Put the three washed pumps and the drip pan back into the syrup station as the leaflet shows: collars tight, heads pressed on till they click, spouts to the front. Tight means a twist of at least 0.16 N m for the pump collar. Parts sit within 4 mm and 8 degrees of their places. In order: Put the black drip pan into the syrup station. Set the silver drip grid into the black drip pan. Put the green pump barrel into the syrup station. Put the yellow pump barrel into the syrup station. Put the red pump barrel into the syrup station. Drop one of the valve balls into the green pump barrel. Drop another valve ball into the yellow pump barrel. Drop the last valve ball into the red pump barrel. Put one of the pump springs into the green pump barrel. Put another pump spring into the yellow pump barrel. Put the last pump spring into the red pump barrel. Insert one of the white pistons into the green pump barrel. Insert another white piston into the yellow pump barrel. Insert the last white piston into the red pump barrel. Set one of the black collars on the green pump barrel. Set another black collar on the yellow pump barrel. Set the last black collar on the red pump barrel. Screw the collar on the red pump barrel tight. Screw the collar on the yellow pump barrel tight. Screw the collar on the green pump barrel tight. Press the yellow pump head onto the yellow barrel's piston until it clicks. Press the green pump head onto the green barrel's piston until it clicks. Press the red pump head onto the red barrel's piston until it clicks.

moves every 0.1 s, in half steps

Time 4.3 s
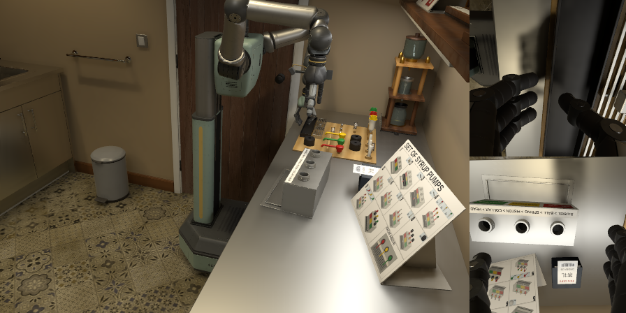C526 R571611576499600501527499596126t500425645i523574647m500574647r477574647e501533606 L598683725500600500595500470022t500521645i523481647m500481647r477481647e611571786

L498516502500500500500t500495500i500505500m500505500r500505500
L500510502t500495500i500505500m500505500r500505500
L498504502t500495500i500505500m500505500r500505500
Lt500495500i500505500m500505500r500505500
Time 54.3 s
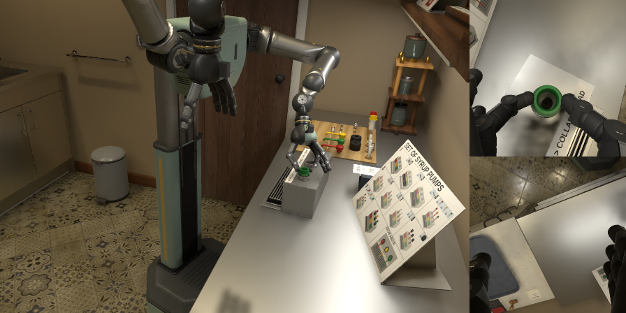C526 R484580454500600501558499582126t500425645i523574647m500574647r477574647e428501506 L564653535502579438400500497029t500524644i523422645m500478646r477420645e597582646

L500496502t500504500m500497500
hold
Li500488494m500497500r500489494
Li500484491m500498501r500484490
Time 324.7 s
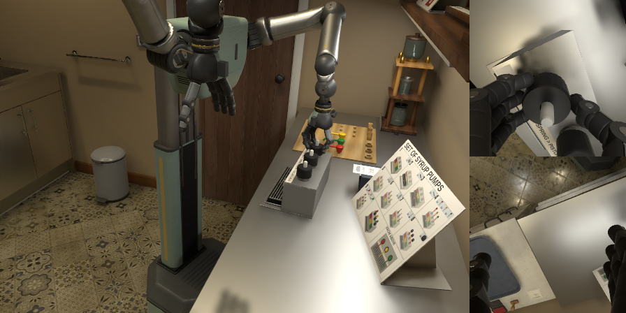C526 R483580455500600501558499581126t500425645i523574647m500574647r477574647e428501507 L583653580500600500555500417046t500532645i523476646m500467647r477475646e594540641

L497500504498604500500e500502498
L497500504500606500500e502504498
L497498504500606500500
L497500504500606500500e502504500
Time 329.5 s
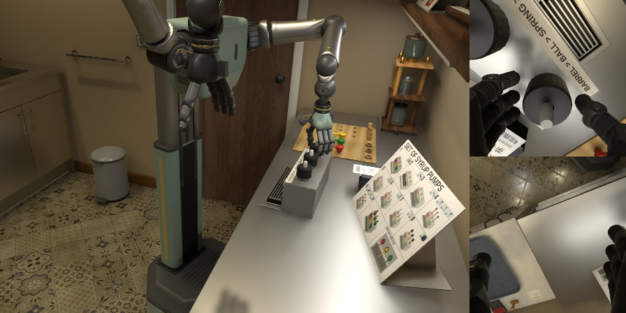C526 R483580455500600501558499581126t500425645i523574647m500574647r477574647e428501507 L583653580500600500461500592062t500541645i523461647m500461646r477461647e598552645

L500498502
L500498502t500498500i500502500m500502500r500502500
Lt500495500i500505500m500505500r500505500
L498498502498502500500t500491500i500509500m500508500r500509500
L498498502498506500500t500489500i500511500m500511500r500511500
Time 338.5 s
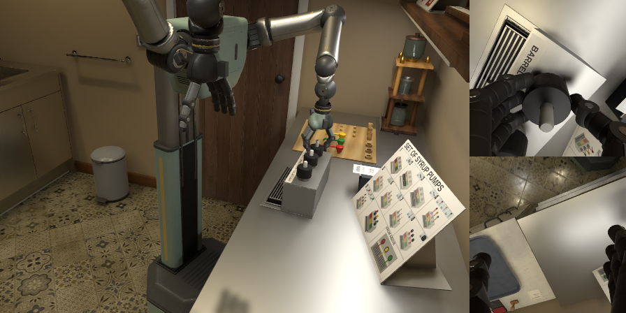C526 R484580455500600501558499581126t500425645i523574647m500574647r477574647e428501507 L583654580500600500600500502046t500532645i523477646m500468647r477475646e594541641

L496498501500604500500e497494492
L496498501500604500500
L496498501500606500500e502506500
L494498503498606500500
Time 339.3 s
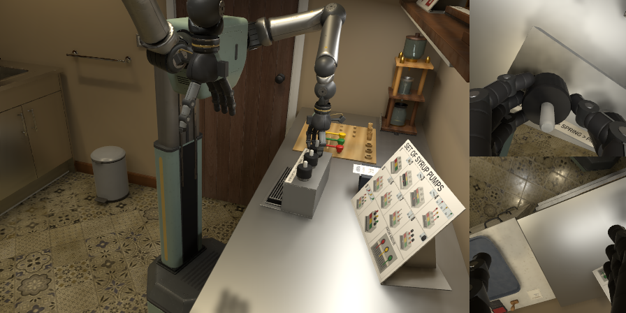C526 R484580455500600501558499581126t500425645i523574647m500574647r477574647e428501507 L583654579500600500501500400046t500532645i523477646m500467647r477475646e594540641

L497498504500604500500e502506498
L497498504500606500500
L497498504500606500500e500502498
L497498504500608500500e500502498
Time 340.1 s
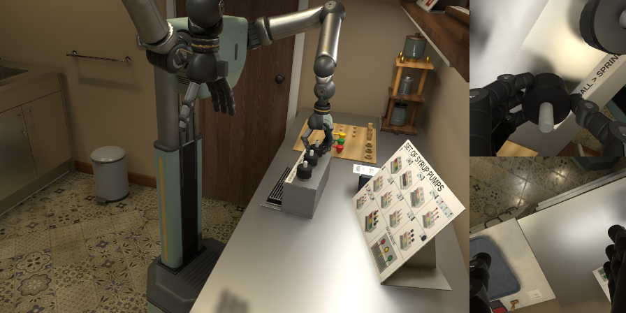C526 R483580455500600501558499581126t500425645i523574647m500574647r477574647e428501507 L583655579501600500401501487046t500531645i523477646m500467647r477475646e593538639

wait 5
L499498506
hold
hold
Lt500494499i500501500m500506499r500502500
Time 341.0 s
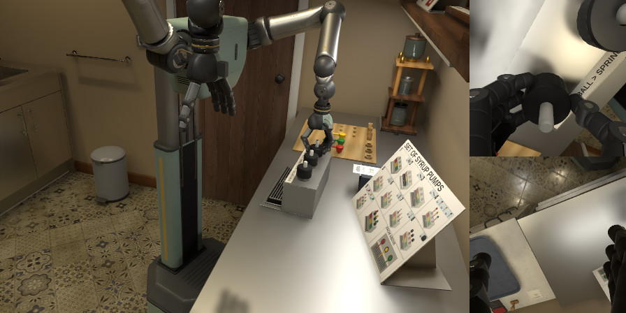C526 R483580454500600501558499581126t500425645i523574647m500574647r477574647e428501507 L583655580501600500401501488046t500531645i523477646m500467647r477475646e593538639

L499498506500498500500t500499500i500500501m500500501r500501500
Lt500501500i500499500m500499500r500499500
L501498504500496500500
L501498504500494502500t500501500i500499500m500499500r500499500
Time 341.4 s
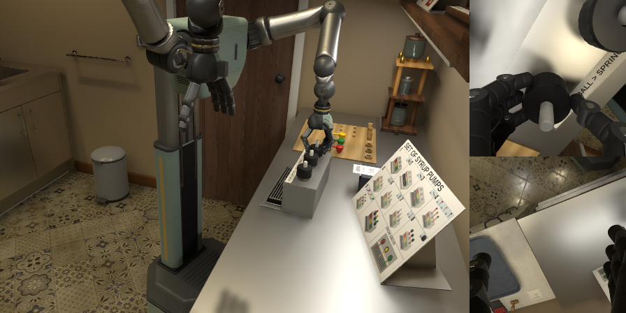C526 R483580455500600501558499581126t500425645i523574647m500574647r477574647e428501507 L583654580501600500401500486050t500533645i523475646m500466647r477474646e593538639

L499498504500488502500t500501500i500498500m500499500r500498500
L499498504500472500500t500505500i500494500m500496500r500494500
L500498502500450498500t500509500i500485500m500493500r500489501
L500500502500426500500t500508500i500485500r500489501
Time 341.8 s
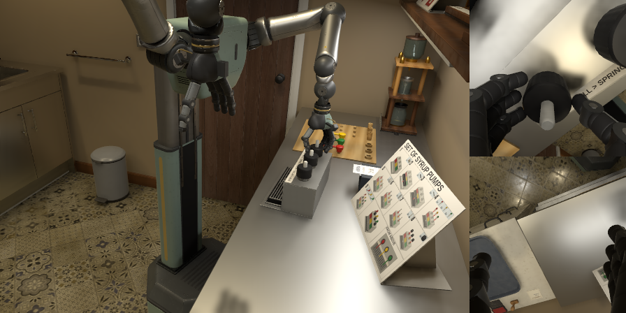C526 R483580455500600501558499581126t500425645i523574647m500574647r477574647e428501507 L583654580500600500409500458060t500538645i523466646m500461647r477467647e594540640

L498500502500408500500t500504500i500491500m500497499
L498498502500398500500r500496500
L499498504500396500500m500501500e507520507
L501500504500394500500m500501500
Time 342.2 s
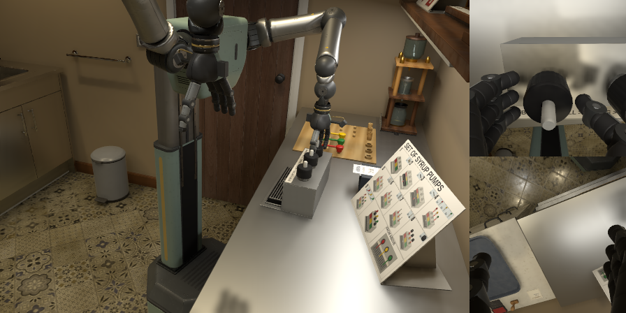C526 R483580455500600501558499581126t500425645i523574647m500574647r477574647e428501507 L583654580500600500464500407063t500541645i523461646m500460647r477461647e596544643

L498500502500396500500
L498498502500396500500e504518503
L500498502500396500500
L500498502500398500500
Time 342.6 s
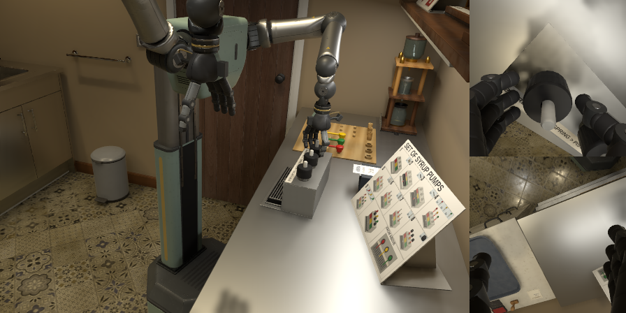C526 R483580455500600501558499581126t500425645i523574647m500574647r477574647e428501507 L583654580500600500541500409063t500541645i523461646m500460647r477461647e597549644

L499500504500396500500
L498500502500396500500e502518498
L498498502500396500500
L500498502500396500500
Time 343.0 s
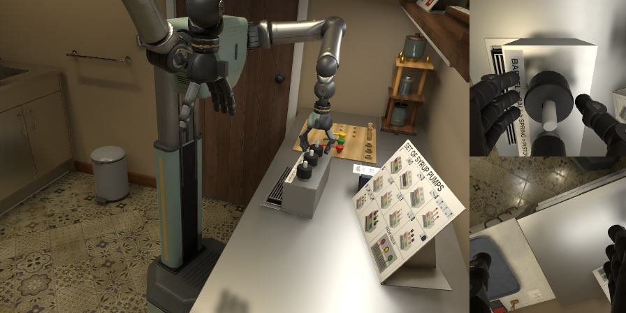C526 R483580455500600501558499581126t500425645i523574647m500574647r477574647e428501507 L583654580500600499593500464063t500541645i523461646m500460647r477461647e598553646

L501500504500396500500e499504496
L499500504500396500500e497492492
L498496502500396500500
L498498502500398502500e499508496
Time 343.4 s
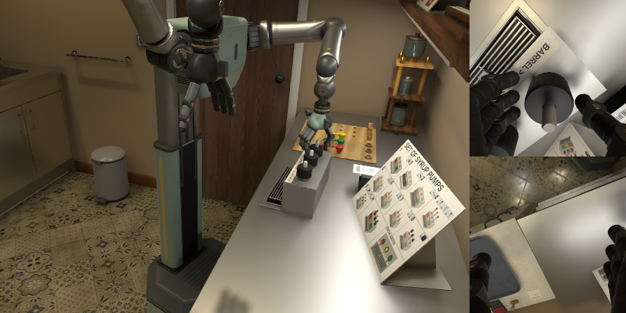C526 R483580455500600501558499581126t500425645i523574647m500574647r477574647e428501507 L583654580500600500592500540063t500541645i523461646m500460647r477461647e598554646

L500500502500396500500e499496496
L500498502500394500500
L499498504500394500500e500508498
L499500504500394500500e497492494
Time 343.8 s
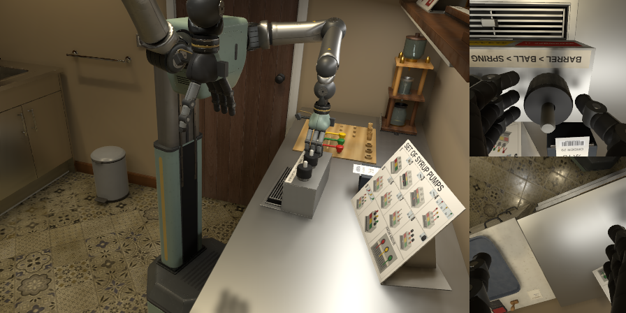C526 R483580455500600501558499581126t500425645i523574647m500574647r477574647e428501507 L583654580500600500536500593063t500541645i523461646m500460647r477461647e598554646

L500498502500396500500
L498498502500394500500e502508500
L499500504500404500500e502504502
L501498504500440500500
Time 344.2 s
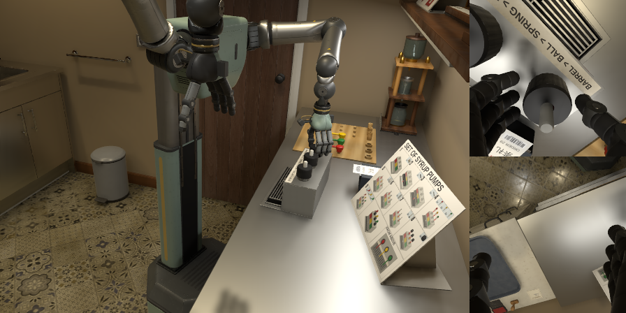C526 R483580455500600501558499581126t500425645i523574647m500574647r477574647e428501507 L583654580501600500465500594063t500541645i523461646m500460647r477461647e598554645

L500498502500478500500
hold
hold
Lt500498500i500502500m500502500r500502500
L499500504500504500500t500495500i500505500m500505500r500505500
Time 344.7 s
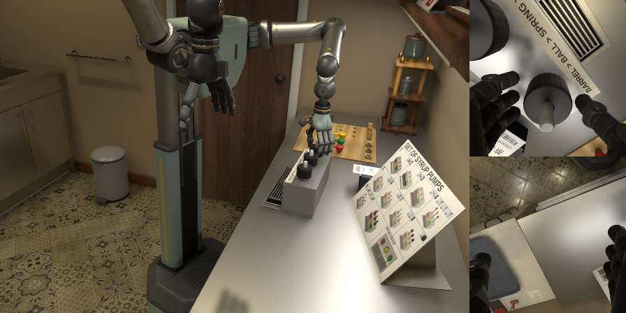C526 R483580455500600501558499581126t500425645i523574647m500574647r477574647e428501507 L583654580500600500461500592062t500541645i523461646m500460647r477461647e598554645

L499500504500506500500t500491500i500508500m500508500r500509500
L499498504498512500500t500489500i500511500m500511500r500511500
L500498502498528500500t500498500i500501501m500501500r500501500e498490498
L500498502500548500500t500494498i500502499m500503499r500502499
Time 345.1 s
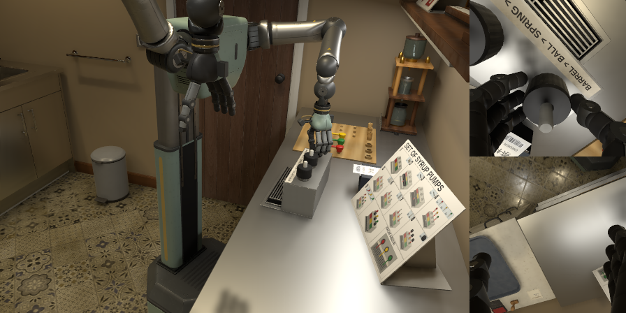C526 R483580455500600501558499581126t500425645i523574647m500574647r477574647e428501507 L583654580500600500471500596049t500534645i523469647m500467647r477470647e598553646

L498498502500576500500t500488497i500504499m500506499r500504499
L500498502500596500500t500483495i500507498m500509498r500507498
L500498502500606500500t500485496e494478489
L500498500498610500500t500484496i500506499m500512498r500506499
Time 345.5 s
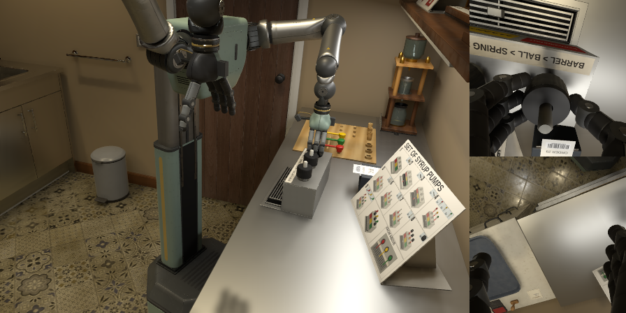C526 R484579455500600501558500581126t500425645i523574647m500574647r477574647e428501507 L583655580500600500537500593046t500531644i523474645m500467646r477474645e597550644

L498498498498610500500i500504500m500513498
L498498498500610500500e492476485
L496498499500610500500t500484496
L496498501500610500500
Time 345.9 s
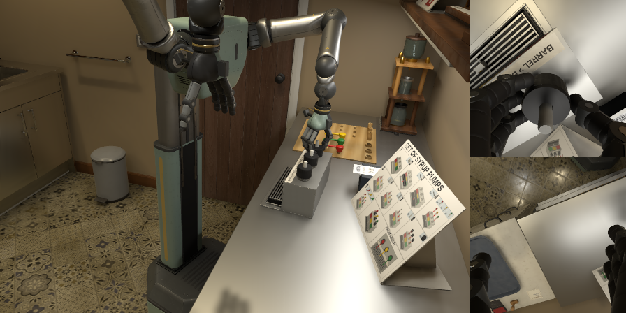C526 R484580455500600501558500581126t500425645i523574647m500574647r477574647e428501507 L583655580500600500594500535046t500531644i523477645m500467646r477475646e596545643

L496498501498608500500e490478485
L494498501498610500500
L494498501500612500500
L494498501500612500500e499502494
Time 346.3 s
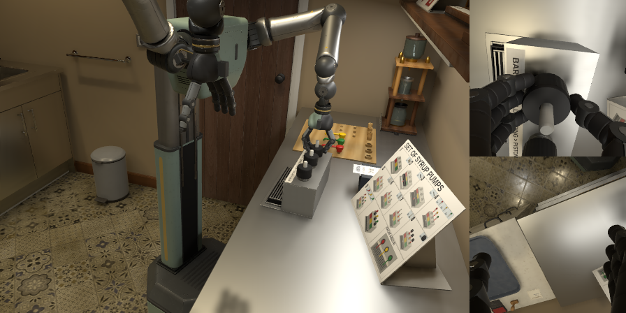C526 R484580455500600501558500581126t500425645i523574647m500574647r477574647e428501507 L584655580500600500589500455046t500531644i523477645m500467647r477475646e594540641

L494498503500610500500
L494498503498610500500e500502498
L492498503498612500500e500502498
L495498505500610500500e499500496
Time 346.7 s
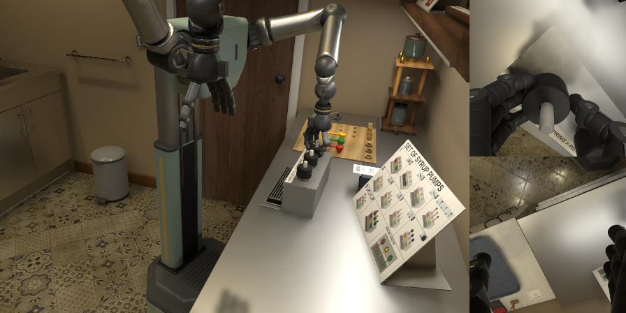C526 R484580455500600501558499581126t500425645i523574647m500574647r477574647e428501507 L584655580500600500527499404046t500531644i523477645m500467647r477475646e594541641

L495500505500610500500e502506498
L495500505500606500500
L495498507500584500500
L495498507500558500500e502504502
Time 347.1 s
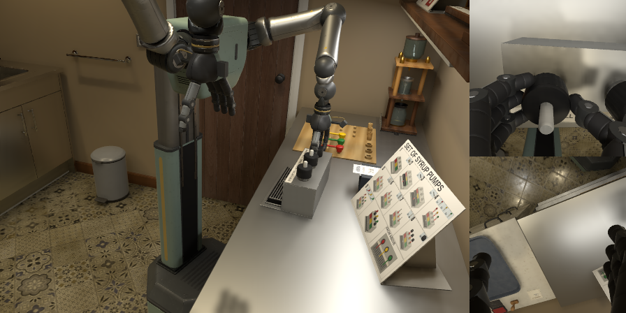C526 R483580455500600501558499581126t500425645i523574647m500574647r477574647e428501507 L583655579501600500455500411046t500531644i523476645m500467647r477475646e594540640

L497498506500548502500e507516507
L497500506500546502500
L497500506500546500500
L497498508500544500500
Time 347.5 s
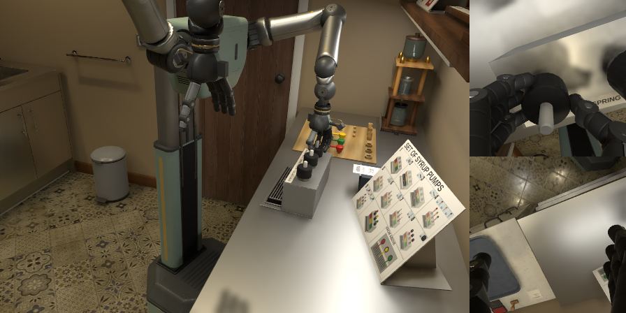C526 R483580455500600501558499581126t500425645i523574647m500574647r477574647e428501507 L583655579501600500427500432046t500531644i523476645m500467647r477475646e594541640

L497498508500534500500
L501498504500496500500
Li500503499
hold
